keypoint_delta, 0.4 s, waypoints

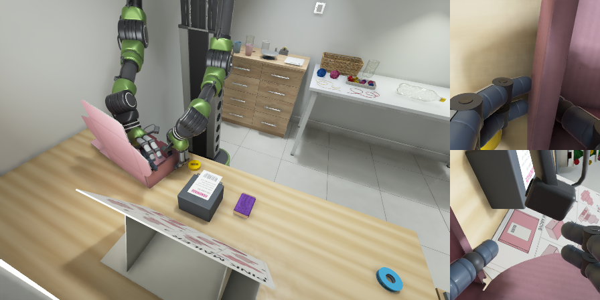R -205 495 508, 64 36 -68, 25 -93 -26, 57, tips 0 -33 145, 12 41 147, -12 41 146. L -153 590 603, -7 99 -8, -84 -2 55, 6, tips 0 20 145, 12 -2 146, -12 -3 145. Base. Camera 619, 5 64 77, 100 -7 0

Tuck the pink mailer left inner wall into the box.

R491524511493537511511457492t500458495i500500500m500499500 L500500499505501497496501503t500495498i500506497m500505497 B500500500
